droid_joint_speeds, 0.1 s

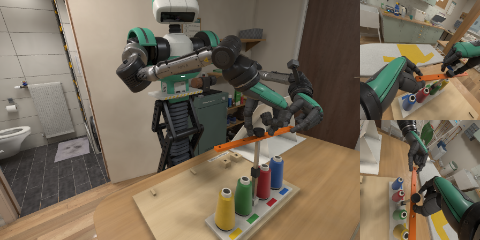R joints 68 28 -52 60 80 -72 -34, 622 -151 270, -1 0 -100, 57 82 -1, 23, tips 15 21 125, 15 73 126, 6 44 74, -10 40 66, -22 39 60. L joints 61 18 -58 54 100 -40 15, 638 -31 253, -16 -80 -58, -98 20 0, 4, tips 15 -34 124, 16 -61 126, 7 -45 63, -10 -43 56, -22 -42 51. Torso joints 428. Base. Camera 842 -545 464, -78 51 -36, 56 83 -5

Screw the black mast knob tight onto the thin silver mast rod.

[0.05, -0.04, 0.01, -0.14, 0.07, -0.11, -0.19, 0.76, 0.000, 0.000, 0.000, 0.000, 0.000, 0.000, 0.000, 0.000, 0.000, 0.000, 0.000, 0.000, 0.000, 0.000, 0.000, 0.00, 0.01, -0.02, 0.04, -0.02, 0.02, 0.04, 1.00, 0.000, 0.000, 0.000, 0.000, 0.000, 0.000, 0.000, 0.000, 0.000, 0.000, 0.000, 0.000, 0.000, 0.000, 0.000, 0.000, 0.000, 0.000, 0.00]
